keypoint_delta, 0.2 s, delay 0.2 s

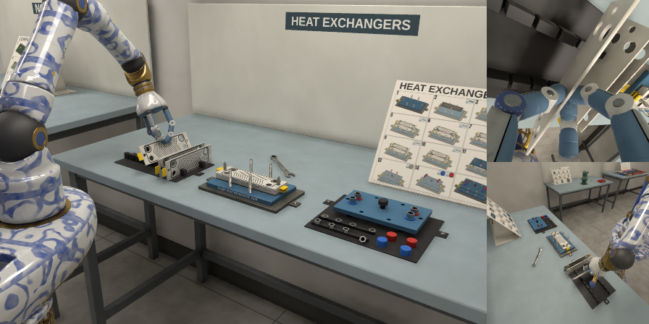R -242 415 1293, 36 90 -27, 72 -45 -54, 0, tips 0 -9 146, 5 4 145, -5 4 145. Base. Camera 496, 0 35 94, 100 1 0

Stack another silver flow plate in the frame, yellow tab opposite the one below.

R476519516512497493537470475t500521487i477486481m523484480
